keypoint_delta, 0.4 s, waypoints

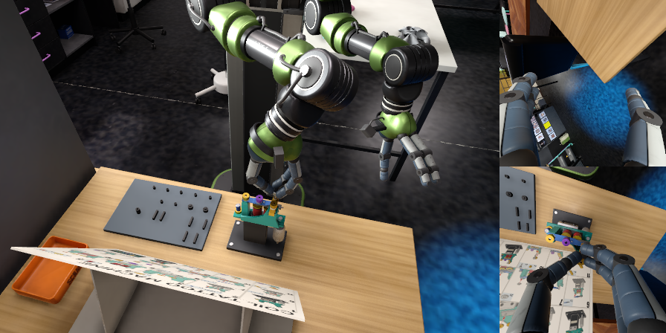R 52 478 404, 6 100 -1, 99 -6 10, 0, tips 0 -10 145, 12 5 145, -12 8 146. L 343 525 480, 20 72 -66, -21 70 69, 126, tips 0 75 145, 12 -74 147, -12 -74 147. Base. Camera 1533, 1 72 69, 100 -1 0

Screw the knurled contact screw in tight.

R501498497483500498513498511t500493501i500513502m500508500 L500500500i500500500m500500500 B500500500
